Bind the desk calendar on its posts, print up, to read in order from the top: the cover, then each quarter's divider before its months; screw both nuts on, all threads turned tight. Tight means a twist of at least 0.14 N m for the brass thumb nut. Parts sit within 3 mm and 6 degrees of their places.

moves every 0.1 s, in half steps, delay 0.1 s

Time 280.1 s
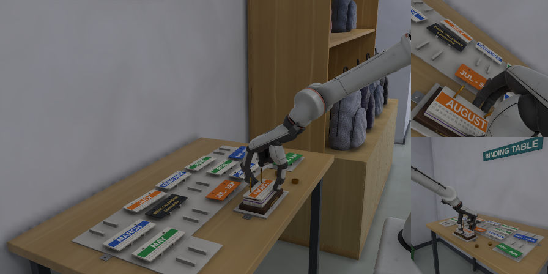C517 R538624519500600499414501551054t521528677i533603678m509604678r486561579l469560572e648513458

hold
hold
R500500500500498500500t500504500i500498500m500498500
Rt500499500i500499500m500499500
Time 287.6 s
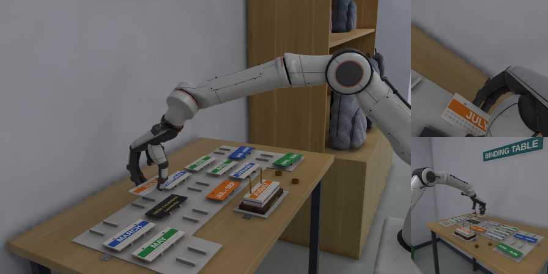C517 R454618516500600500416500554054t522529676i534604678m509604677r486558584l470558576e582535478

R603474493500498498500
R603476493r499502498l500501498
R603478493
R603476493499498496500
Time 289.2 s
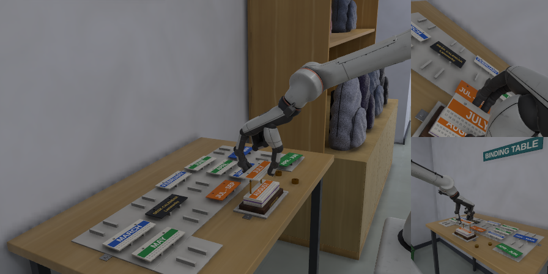C517 R534609513500600501414499550054t522529676i534604678m509604677r486561579l469559572e653514457

hold
hold
hold
R500500500500500498500
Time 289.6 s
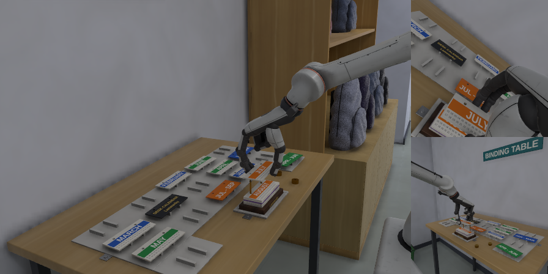C517 R535609513500600501413500550054t522529676i534604678m509604677r486561579l469559572e655514456

hold
R502500500498500502500
R504502501495498503500
R504506501
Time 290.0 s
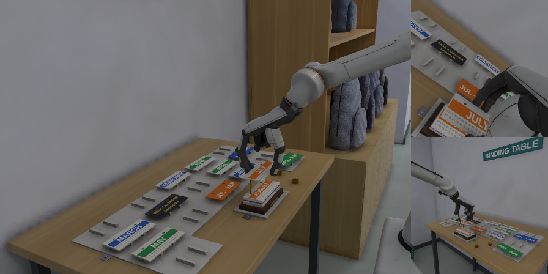C517 R535609513500600500413500549054t522529676i534604678m509604677r486561579l469559572e654514456

R502508500500500502500
R500510500
R500510500
R500510500
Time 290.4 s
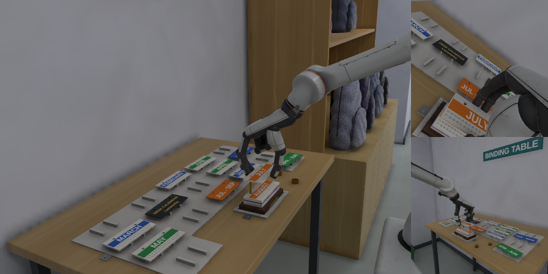C517 R535611513499600499413500549054t522529676i534604678m509604677r486561579l469559572e654514456

R502508500
R502506500
hold
hold
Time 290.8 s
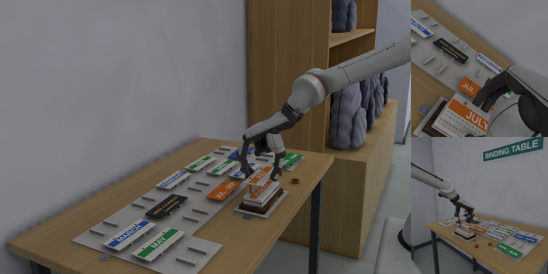C517 R535613513499600499413500549054t522529676i534604678m509604677r486561579l469559572e653514456

hold
R500504500
R500510500
R500520500
R502526500
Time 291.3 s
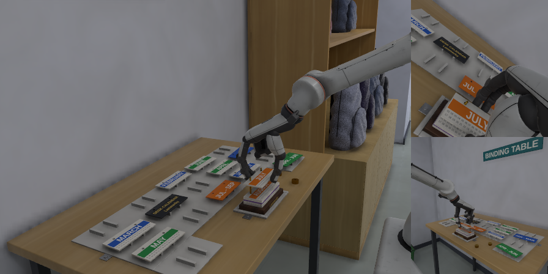C517 R535615513499600499413500549054t522529676i534604678m509604677r486561579l469559572e653514457

R502528500
R502526500
R502520500
R500514500
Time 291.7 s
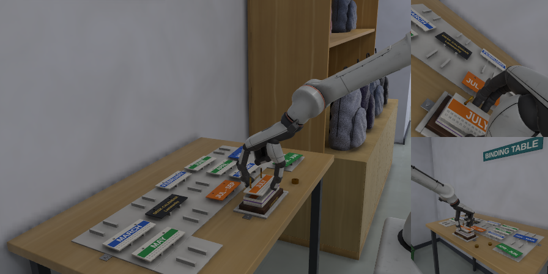C517 R535621513499600499413500549054t522529676i534604678m509604677r486561579l469559572e651514458

R500510500
R500506500
R502502500
hold
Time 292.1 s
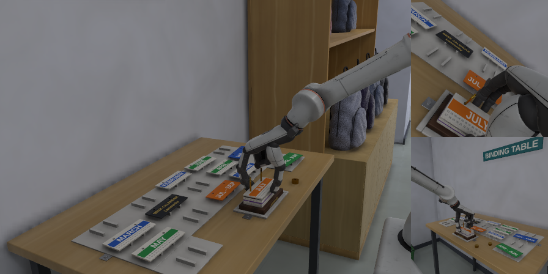C517 R535623513499600499413500549054t522529676i534604678m509604677r486561579l469559572e649513459

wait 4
R500500500
hold
R500500500
hold
hold
Rt500503500i500498500m500498500
R502502500t501500500i500499500m500499500
R502500500t500499500i500501500m500501500
R500496500t500499500i500502500m500502500
R500484500t500498500i500503500m500503500
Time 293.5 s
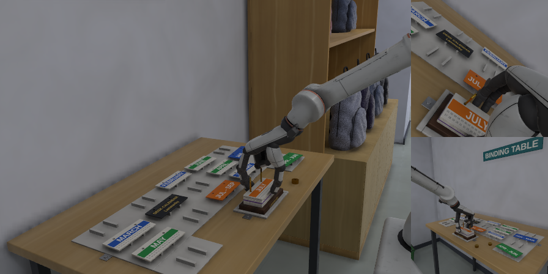C517 R535623513499600500413500549056t522527676i534605678m509604678r486561579l469559572e649513459

R500468500t500498500i500503500m500503500
R502440500i500503500r500499502l500499502
R495418505t500498500r500499505l501496504
R470424521500498500500m500501500r500498505l500499506
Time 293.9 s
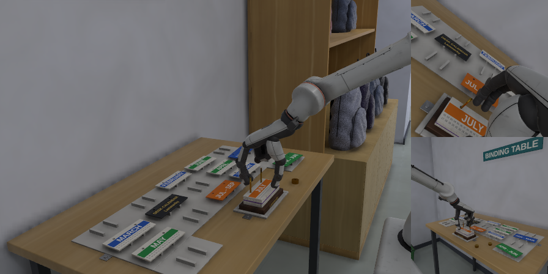C517 R535616513499600500413499549061t522525676i534608678m509608678r486561580l469559572e652514457

R439442539r500498509l501499504
R420476554498498498500r500499506l501499508
R411502560r500500505
R418536555500498500500r500500503l501499505
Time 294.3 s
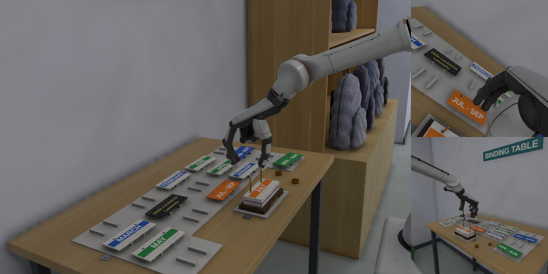C517 R523604520500600499412500548063t522524676i534609678m509609678r486558589l469556579e643513462

R434560544r500500503
R457572530r500499502
R479570516r500499502
R493552507503498505500
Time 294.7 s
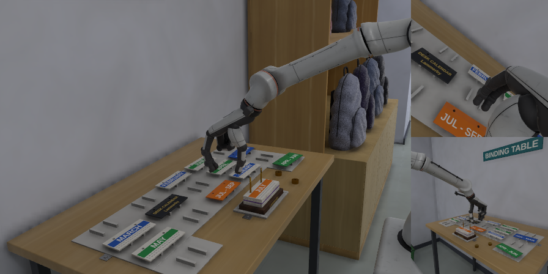C517 R509615529502600499412502547064t522524676i534609678m509609678r486558592l470555584e624514472

R500534502
R504516499
hold
hold
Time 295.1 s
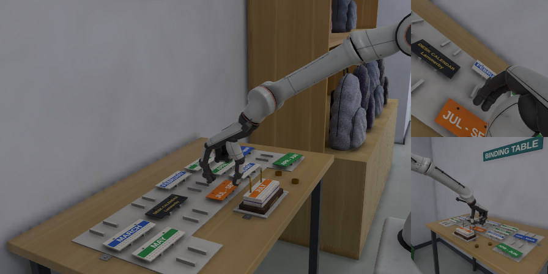C517 R507624530500600500411500546064t522524676i534609678m509609678r486557594l470555584e621515474

hold
R500508500
R500516498
R502526498
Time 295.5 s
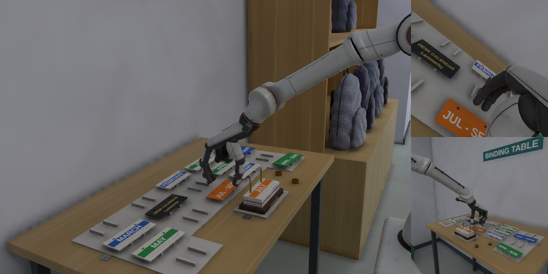C517 R507624530500600500411500546064t522524676i534609678m509609678r486557594l470555584e621515474

R502528500
R502524500
R502514500
R502506498500502500500
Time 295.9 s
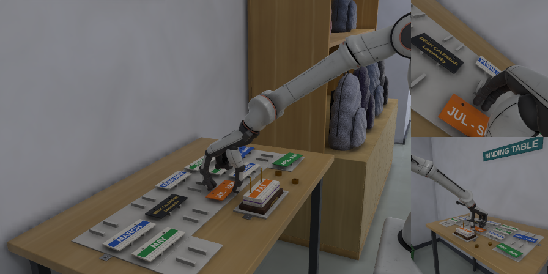C517 R507630530500600500411500546064t522524676i534609678m509609678r486557594l470555584e619516476

hold
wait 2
R502498500
Rt500502500i500497500m500497500
Rt500505500i500494500m500495500
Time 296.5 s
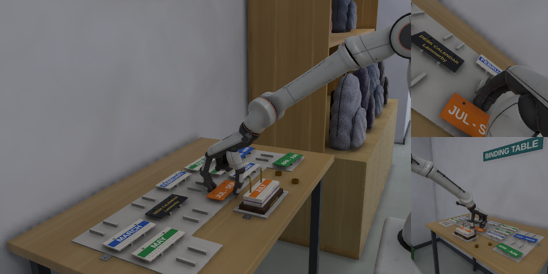C517 R507631530500600500412500547064t522524676i534609678m509609678r486557594l470555584e618516476

hold
Rt500504500i500494500m500495500
Rt500499500i499499500m500499500
Rt500503500i499498500r500500499
Rt500508499i499497499m499498499r500500496l500501497
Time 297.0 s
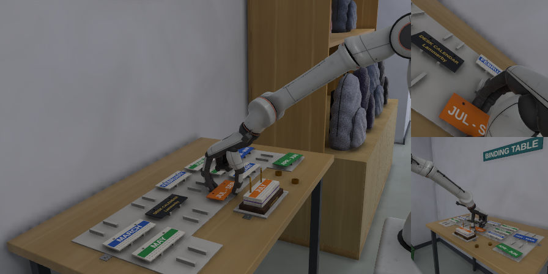C517 R507631530500600500412500547056t522526677i534604678m509604678r486557594l470555584e618516476

Rl501501496
R502496500t500508499i500495499m500496499r500500496
R502488500r500500496l501501496
R502474498r500500496
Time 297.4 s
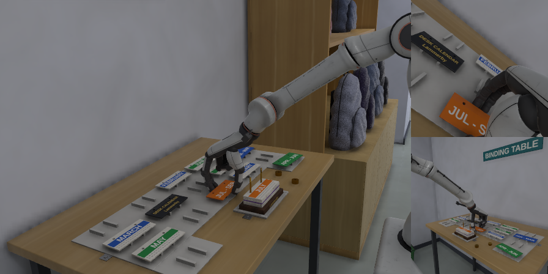C517 R507631530500600500412500547054t521528677i534603678m509604678r486557589l470556580e618516476

R505452497r500501496l500501497
R507432495r500501496l500501497
R518418489
R532416480500502498500t501508499r499501496l500501497
